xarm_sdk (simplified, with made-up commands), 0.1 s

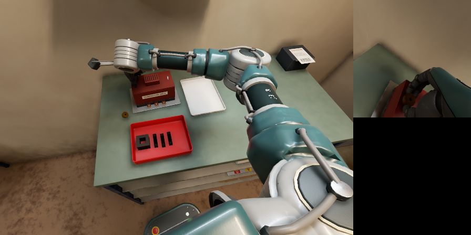R 631 -73 119, 0 1 -100, 97 -23 -1, 19, tips 15 29 124, 24 64 125, 6 63 124, -10 42 57, -22 42 51. Base. Head -24 57. Camera 116 -32 606, 49 -22 -84, -41 -91 0
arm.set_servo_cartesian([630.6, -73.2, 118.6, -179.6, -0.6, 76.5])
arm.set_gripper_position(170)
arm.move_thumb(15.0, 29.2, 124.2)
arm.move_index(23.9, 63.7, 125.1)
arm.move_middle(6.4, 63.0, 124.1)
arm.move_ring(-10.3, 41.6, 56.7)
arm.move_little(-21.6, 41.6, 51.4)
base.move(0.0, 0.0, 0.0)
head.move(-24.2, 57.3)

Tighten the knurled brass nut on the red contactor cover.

arm.set_servo_cartesian([631.9, -74.0, 118.2, -179.6, 0.0, 46.4])
arm.set_gripper_position(39)
arm.move_thumb(16.9, 39.4, 121.7)
arm.move_index(23.4, 59.9, 124.1)
arm.move_middle(6.3, 60.9, 123.2)
arm.move_ring(-10.2, 42.5, 55.8)
arm.move_little(-21.0, 41.1, 51.6)
base.move(0.1, 0.0, 0.0)
